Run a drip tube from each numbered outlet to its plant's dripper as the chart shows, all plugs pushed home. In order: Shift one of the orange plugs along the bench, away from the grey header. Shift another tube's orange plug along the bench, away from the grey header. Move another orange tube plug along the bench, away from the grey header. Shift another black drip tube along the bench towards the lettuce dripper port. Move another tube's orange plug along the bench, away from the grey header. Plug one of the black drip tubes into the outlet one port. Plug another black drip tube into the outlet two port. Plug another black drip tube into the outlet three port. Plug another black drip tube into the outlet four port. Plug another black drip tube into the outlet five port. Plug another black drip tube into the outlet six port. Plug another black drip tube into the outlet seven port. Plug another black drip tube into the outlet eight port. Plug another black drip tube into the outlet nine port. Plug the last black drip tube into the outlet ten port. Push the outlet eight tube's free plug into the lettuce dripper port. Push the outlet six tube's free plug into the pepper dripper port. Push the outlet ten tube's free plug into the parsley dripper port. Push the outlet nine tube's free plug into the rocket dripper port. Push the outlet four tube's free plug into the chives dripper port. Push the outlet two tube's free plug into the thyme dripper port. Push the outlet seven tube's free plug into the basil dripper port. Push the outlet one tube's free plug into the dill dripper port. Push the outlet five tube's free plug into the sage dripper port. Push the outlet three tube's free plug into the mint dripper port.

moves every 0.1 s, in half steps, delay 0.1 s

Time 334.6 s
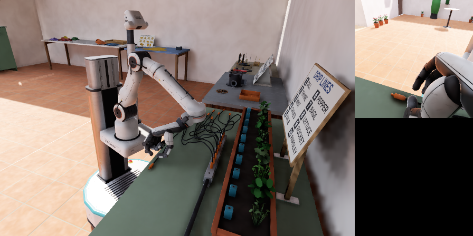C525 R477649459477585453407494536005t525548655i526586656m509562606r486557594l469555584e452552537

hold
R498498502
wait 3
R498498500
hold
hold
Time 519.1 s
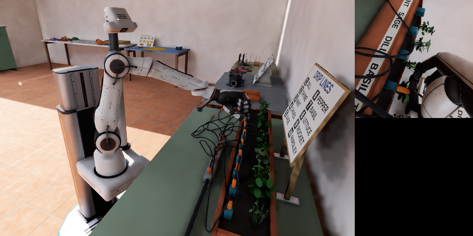C525 R591609490556545430578498562000t526559653i534575658m509564589r486561579l469560572e438546482

R500522502499528504500
R496524501499506504500
R492522498497484504500
R490518498499488504500
R492514500499500504500
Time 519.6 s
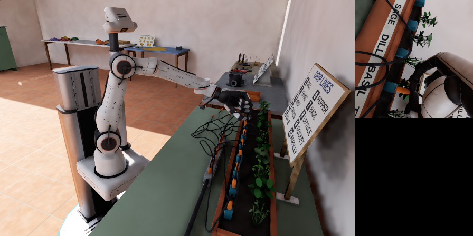C525 R591609490550544426583499555000t526559653i534575658m509564589r486561579l469560572e441546483

hold
R492514500500502502500
hold
hold
R494516499501508504500
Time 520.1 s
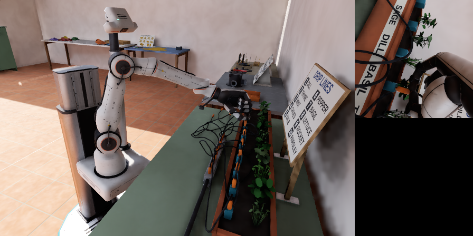C525 R591609490550544425583499555000t526558653i534576658m509564589r486561579l469560572e440546483

R496516499501512504500
R494518499499496504500
R491518496500478502500
R489520496500472502500
R488520498499476504500
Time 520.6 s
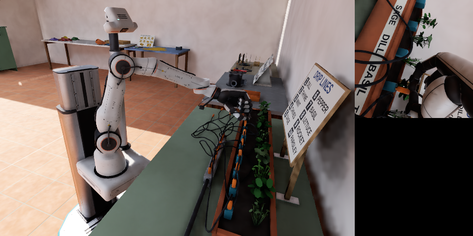C525 R591609490552544427582498557000t526559653i534576658m509564589r486561579l469560572e439546482

R492520498501496504500
R496520499501518504500
R500520500499530504500
R502520500499528504500
R496520501499506504500
